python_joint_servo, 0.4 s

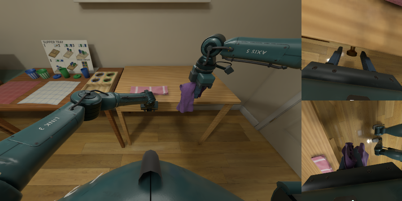R joints 111 43 -107 97 -75 86 -40, 479 -207 293, 0 0 -100, -100 -1 0, 14. L joints 76 1 -111 52 67 -53 66, 608 9 35, 40 0 -92, 0 -100 0, 56. Torso joints 343. Base. Head 0 43. Camera 112 0 596, 73 0 -68, 0 -100 0
right.servo_j([1.939, 0.755, -1.874, 1.692, -1.312, 1.494, -0.690])
right.gripper.move(0.014)
left.servo_j([1.318, 0.016, -1.929, 0.909, 1.175, -0.925, 1.151])
left.gripper.move(0.056)
torso.move(0.343)
base.move(0.000, 0.000, 0.000)
head.move(-0.001, 0.751)

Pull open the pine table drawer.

right.servo_j([1.939, 0.755, -1.873, 1.692, -1.311, 1.494, -0.688])
right.gripper.move(0.009)
left.servo_j([1.298, -0.001, -1.925, 0.860, 1.178, -0.910, 1.124])
head.move(-0.001, 0.750)
